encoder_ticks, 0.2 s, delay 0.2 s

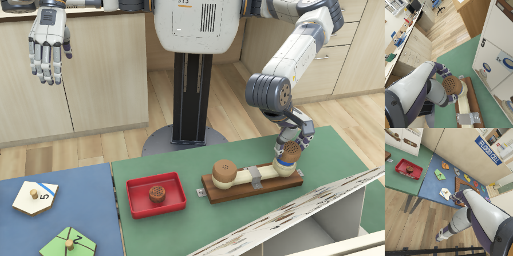R joints 92 74 -61 119 -100 90 -138, 486 -332 224, 0 0 -100, 100 0 0, 96, tips 15 -12 123, 21 106 124, 4 106 125, -13 107 122, -28 104 102. L joints 109 15 -122 57 105 -113 154, 618 235 106, 0 0 -100, 53 -84 0, 49, tips 15 -15 124, 24 -78 125, 5 -79 125, -10 -43 56, -22 -41 51. Torso joints 556. Camera 1240 -24 701, -75 2 -66, -1 100 5
3096,2891,1354,3397,907,3072,479,96,15,-12,123,21,106,124,4,106,125,-13,107,122,-28,104,102,3284,2220,656,2694,3241,768,3801,49,15,-15,124,24,-78,125,5,-79,125,-10,-43,56,-22,-41,51,556

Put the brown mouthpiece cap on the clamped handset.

3096,2891,1354,3398,907,3072,479,96,15,-12,123,21,106,124,4,106,125,-13,107,122,-28,104,102,3265,2221,657,2696,3234,783,3809,34,19,-56,111,22,-56,120,5,-56,118,-10,-42,56,-21,-41,52,556
